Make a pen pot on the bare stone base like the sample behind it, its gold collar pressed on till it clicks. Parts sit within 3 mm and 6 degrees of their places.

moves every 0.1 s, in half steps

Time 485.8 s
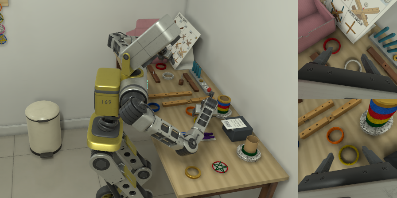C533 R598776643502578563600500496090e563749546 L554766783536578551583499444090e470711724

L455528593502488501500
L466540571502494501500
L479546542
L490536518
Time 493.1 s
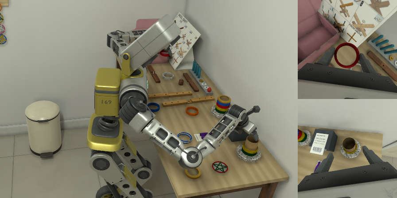C533 R638748575550577538561500420090e561737511 L553753786542578547575500434076e468709723

R413468436499502502500 L549482402500520500500e491506495
R422466426 L550494398500520500500
R436466416 L551500396498518499500
R451468406501502502500 L551502396498518499500
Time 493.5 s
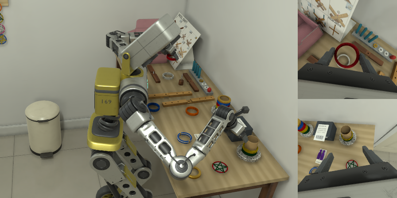C533 R621741559551578538560500420090e550735495 L563751765548578541565500424076e468709723

R467468396 L551500396500520500500e520502508
R478468393500502500500 L551500396500520500500
R487472393 L552500397498520499500
R491482407 L550502398498518499500
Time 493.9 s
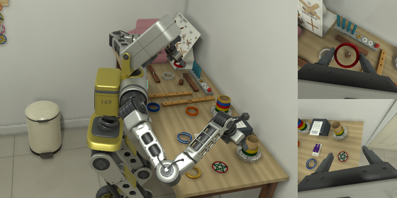C533 R616734537551578537559500419090e537729482 L574751743553578534553500415076e473709725

R494496431 L550500398500518500500
R496504459 L551500396500518500500
R500504481 L551500396500520500500
L550500398500520500500
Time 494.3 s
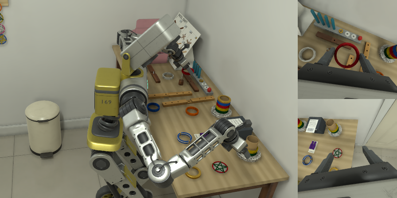C533 R615734527551578537559500419090e531726479 L585751721557578526541500409076e485707728

L550500398498520499500
L551500396498518499500
L551500396500518500500
L550500398500520500500
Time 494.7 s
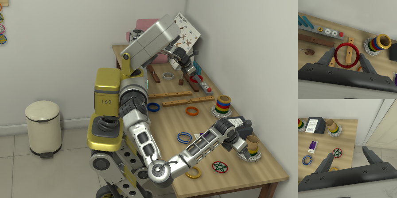C533 R615734527551578537558500419090e531726479 L595751699560578518529500404076e503706730

Re500502500 L548500398500520500500e598492488
L548500398500518500500e600488480
L551498396500518500500
L551500396500520500500
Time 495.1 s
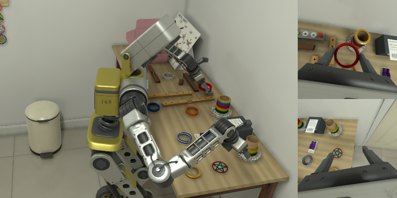C533 R615734527551578537558500419090e531726479 L606751677562578510515500401076e524704726

L550500398500520500500
L550500398498518499500
L551500396498518499500e586490443
L549500396501520498500
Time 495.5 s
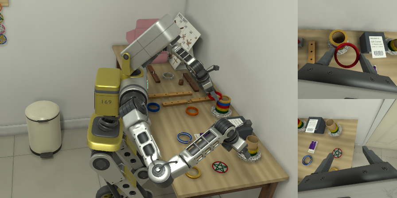C533 R615734527551578537558500419090e531726479 L617751655562578501501500400076e544703715

L548498398501520498500
L548500398498518499500
L550500398498518499500
L550498398500520500500e556498425
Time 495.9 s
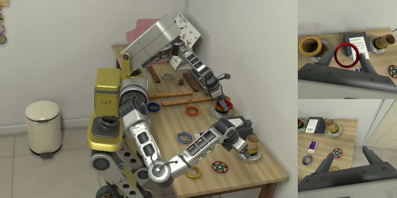C533 R615734527551578537558500419090e531727479 L627751633562578492488500401076e559703701

L550498398500520500500e552494420
L550498398501518498500
L550500398501518498500
L550498398498520499500
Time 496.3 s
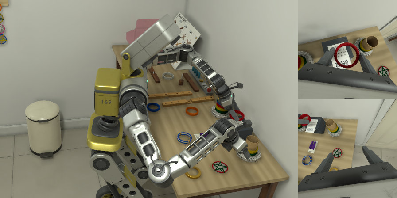C533 R615734527551578537558500419090e531726479 L638751611561578484474500403076e569703682

L549500400498520499500
L549502402501516498500
L546506403501510498500
L540512418
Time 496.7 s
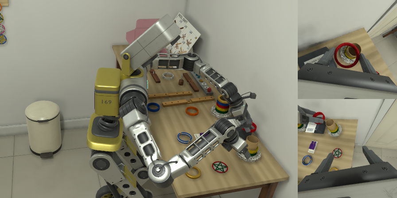C533 R615734527551578537558500419090e531726479 L648752589558578477463500407076e574706661

L528522444
L517522472
hold
hold
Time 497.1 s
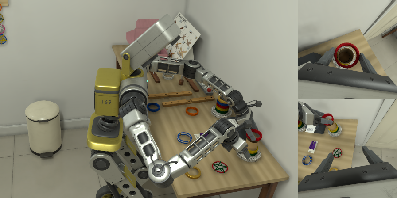C533 R615734527551578537558500419090e531726479 L652755581558578477463500407076e574708650

L499500502500502500500
L500500500
hold
hold
hold
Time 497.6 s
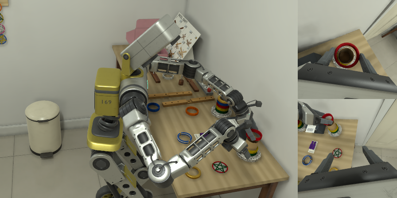C533 R615734527551578537558500419090e531726479 L652755582558578476462500407076e574708650

L502512499
L502526499
L501534498
L500536500
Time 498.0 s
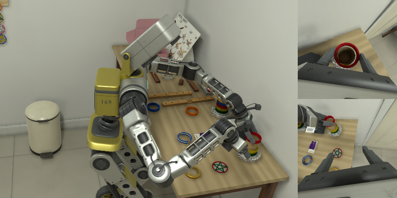C533 R615734527551578537558500419090e531726479 L652761581558578476462500407076e574711649

L500542500
L500546500
L500544500
L499532502
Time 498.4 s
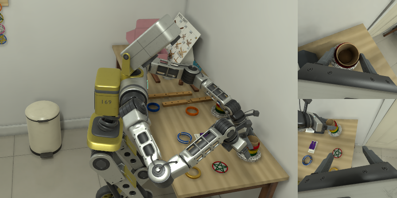C533 R615734527551578537558500419090e531726479 L652770581558578476462500407076e573716648

L499518502
hold
hold
hold
L500500500500500500514
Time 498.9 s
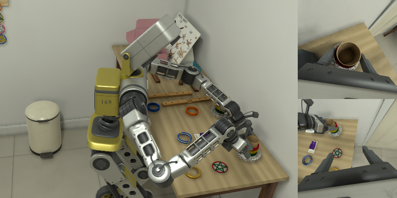C533 R615734527551578537558500419090e531726479 L652771581558578476462500407076e573717648

hold
hold
hold
R490510505499496502500 L500486500
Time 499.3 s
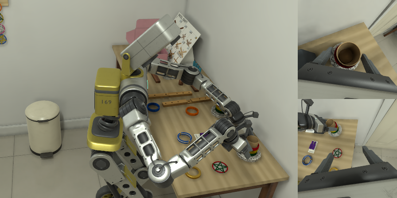C533 R615734527551578537559500419090e531726479 L652771581558578476462500407090e573717648

R473528513499490504500 L500460500
R454550521496480505500 L493430502500502500500
R437568527494472505500 L481412507500510500500
R427578532494468506500 L457424516500520500500e505452566
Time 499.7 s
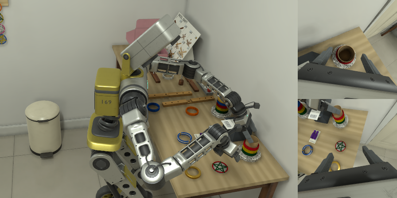C533 R604745532542581542571500429090e524726476 L649756582557577473458500409090e574710653

R422580535494468506500 L426458532500530500500
R424580535494468506500 L402492541499536502500
R424578535492466506500 L392506544499538502500
R427580534492466506500 L392514544499540502500
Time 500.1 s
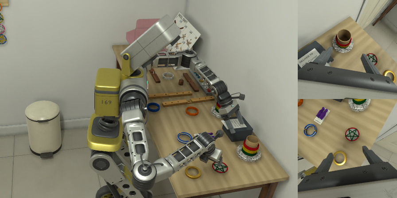C533 R588762540528584546586500448090e515724473 L629753591549577460436500423090e572706675

R430580531493468504500 L392516544500540500500
R442572526494476505500 L392516544500540500500
R459556517497484503500 L392514546501540502500
R478538510 L393514549501540502500e448502582
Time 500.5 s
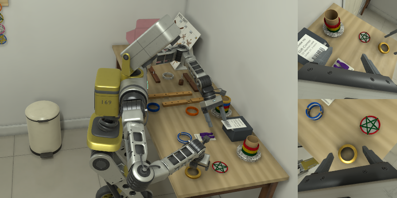C533 R578775544519586547592500462090e512725473 L609756599537578449419501441090e563708695

Re495508503 L396516554499540502500e443498579
L397516556499540502500
L400514561499540502500
R501498498498500499500 L403514564500540500500
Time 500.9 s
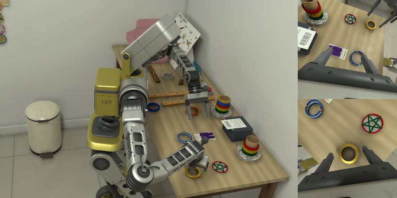C533 R577777545518586547593501463090e511726473 L588758611521578441406500467090e549708711

L406514569500540500500
L409516573501540502500
L412514576499540502500
L413514580499540502500
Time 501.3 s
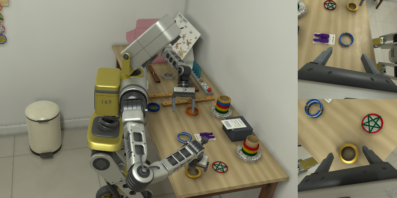C533 R577777545518587546593500463090e511726473 L566761629502578437400500498090e530709723

L416514583499540502500
L419514586500540500500
L423514587500540500500
L423514589501542502500
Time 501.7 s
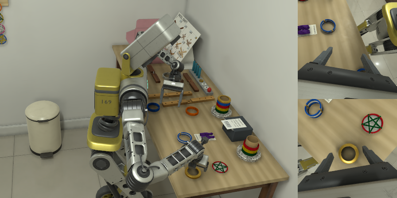C533 R577777545518587546593500463090e511726473 L549764647484578439404501527090e509708729

L423514589501542502500
L426522586502538501500
L429536581500534500500
L445546565499524502500e459494498
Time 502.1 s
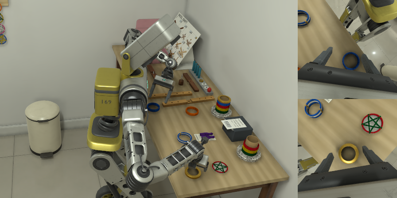C533 R577777545518587546593500463090e511726473 L536768662470578445413501549090e494705730

L467550540501512502500e481502500
L486540519
L494520506
hold
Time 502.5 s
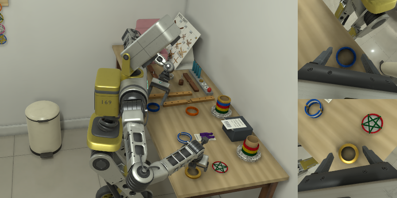C533 R577777545518587546593500463090e511726473 L531776667466578447415500553090e492705729

L500500500
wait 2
L499522502e514490502
L499542504
L497546503
